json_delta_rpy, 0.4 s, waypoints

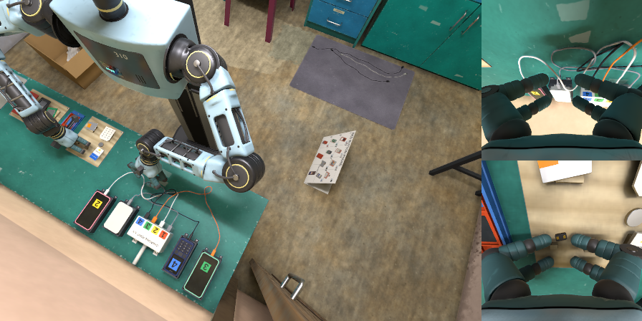R 313 -311 797, 0 0 -100, 6 100 0, 23, tips 19 -20 109, 19 19 109, -19 20 109, -19 -19 109. L 341 66 887, 38 -22 -90, 25 96 -13, 30, tips 19 23 109, 19 -23 109, -19 -23 109, -19 23 109. Base. Camera 424 477 1774, -30 -13 -95, -38 93 -1

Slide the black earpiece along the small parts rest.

{"right": {"position": {"x": 0.2, "y": -0.4, "z": -2.0}, "grip": 0.13, "thumb": {"thumb_x": 0.0, "thumb_y": 5.2, "thumb_z": 0.8}, "index": {"index_x": 0.0, "index_y": -4.0, "index_z": 0.6}, "middle": {"middle_x": 0.0, "middle_y": -4.1, "middle_z": 0.7}, "ring": {"ring_x": 0.0, "ring_y": 4.0, "ring_z": 0.6}}, "left": {"position": {"x": 0.6, "y": -0.1, "z": 0.2}, "rotation": {"roll": 0.0, "pitch": 0.1, "yaw": -0.1}, "thumb": {"thumb_x": 0.0, "thumb_y": -0.5, "thumb_z": -0.8}, "index": {"index_x": 0.0, "index_y": -0.1, "index_z": -0.1}, "middle": {"middle_x": 0.0, "middle_y": -0.8, "middle_z": 0.6}, "ring": {"ring_x": 0.0, "ring_y": 0.3, "ring_z": 0.3}}, "base": {"forward": 0.3, "left": 0.0, "turn_left": 0.0}}
